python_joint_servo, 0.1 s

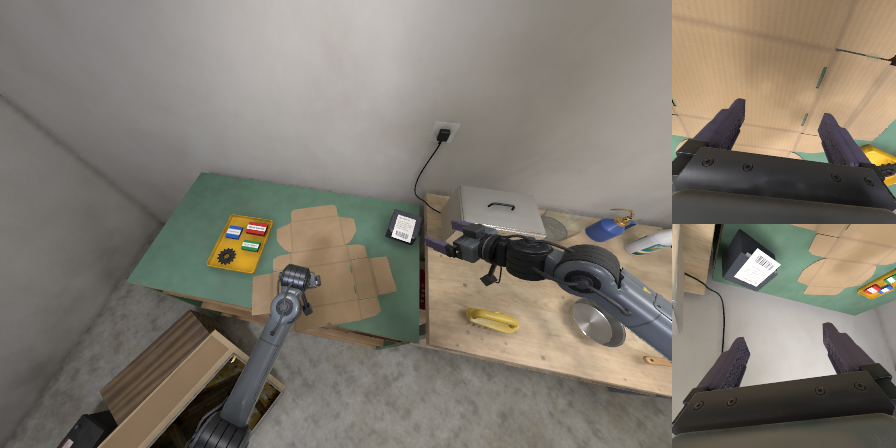R joints -26 75 15 124 -36 -15 80, 485 -360 314, 70 30 -65, -39 92 0, 94. L joints 8 2 -30 90 9 -85 22, 475 70 68, 21 0 -98, 0 100 0, 94. Torso joints 697. Base. Camera 227 -10 875, 51 -8 -86, -15 -99 0
right.servo_j([-0.457, 1.314, 0.265, 2.167, -0.634, -0.266, 1.396])
right.gripper.move(0.094)
left.servo_j([0.138, 0.028, -0.531, 1.564, 0.159, -1.490, 0.377])
left.gripper.move(0.094)
torso.move(0.697)
base.move(0.000, 0.000, 0.000)

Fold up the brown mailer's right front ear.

right.servo_j([-0.461, 1.160, 0.203, 2.181, -0.544, -0.401, 1.233])
